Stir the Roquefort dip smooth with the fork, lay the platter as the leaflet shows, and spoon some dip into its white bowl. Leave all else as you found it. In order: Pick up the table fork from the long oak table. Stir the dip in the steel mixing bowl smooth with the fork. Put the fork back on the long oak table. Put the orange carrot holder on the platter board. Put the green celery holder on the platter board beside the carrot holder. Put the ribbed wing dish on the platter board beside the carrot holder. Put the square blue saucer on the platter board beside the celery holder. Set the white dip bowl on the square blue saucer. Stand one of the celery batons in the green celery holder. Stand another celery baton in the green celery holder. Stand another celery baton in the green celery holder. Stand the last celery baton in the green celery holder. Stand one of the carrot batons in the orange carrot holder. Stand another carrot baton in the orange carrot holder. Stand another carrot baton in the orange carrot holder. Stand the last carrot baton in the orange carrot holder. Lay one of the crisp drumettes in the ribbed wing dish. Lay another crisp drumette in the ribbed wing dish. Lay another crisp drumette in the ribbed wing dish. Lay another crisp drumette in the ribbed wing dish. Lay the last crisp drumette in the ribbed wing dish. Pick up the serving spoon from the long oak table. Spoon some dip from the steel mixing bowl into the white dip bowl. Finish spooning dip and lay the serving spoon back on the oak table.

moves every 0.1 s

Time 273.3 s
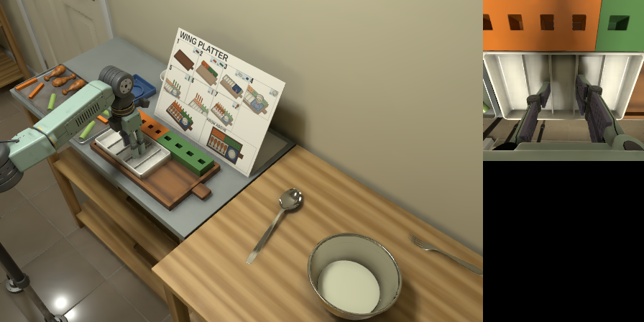C547 R418745491500600500575500434045e359692423

hold
hold
hold
R500500500500500500511
hold
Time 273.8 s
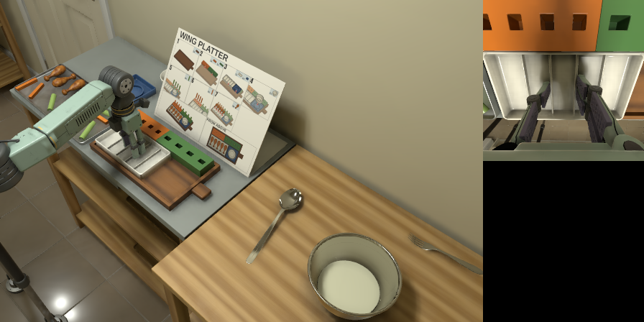C547 R418745491500600500575500434046e359692423

hold
hold
hold
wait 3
R500497500
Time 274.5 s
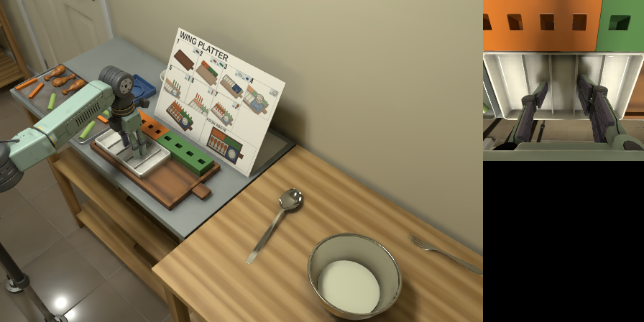C547 R418745491500600500575500434056e359692423

R500492500
R500485500
R499478500
R499478500
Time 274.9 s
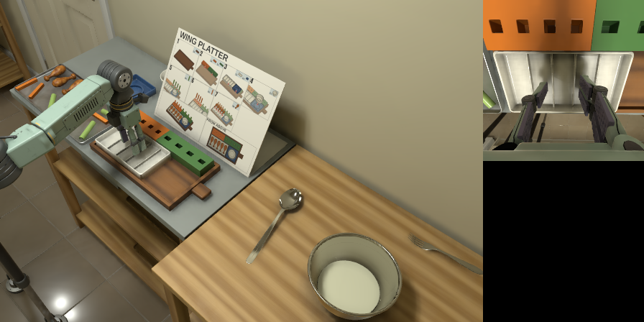C547 R418739491500600500575500434056e359689423

R500484500
R500492500
hold
hold
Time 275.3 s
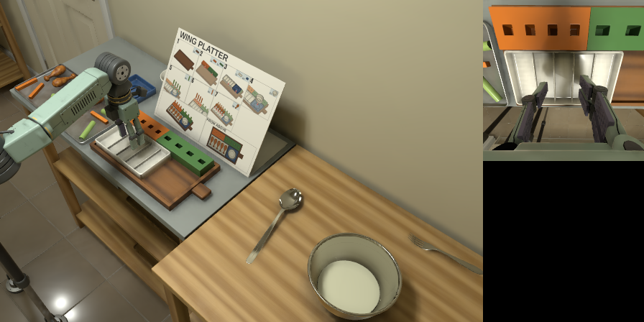C547 R417734491500600500575500434056e359687424

hold
R499500511500500500524
R496499526
R493499545500501500500
